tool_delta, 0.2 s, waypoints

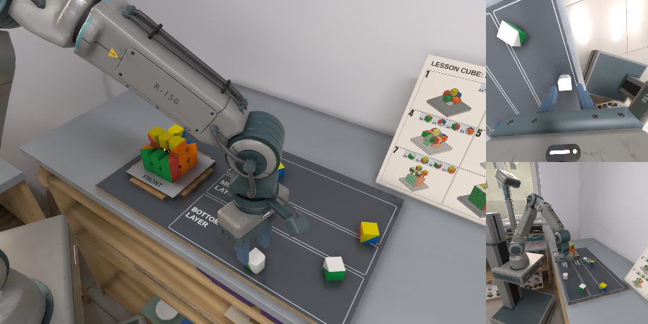R 20 500 357, 1 100 0, -72 1 -69, 39. Camera 1351, 0 65 76, 100 -1 0

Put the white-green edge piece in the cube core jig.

R499495513
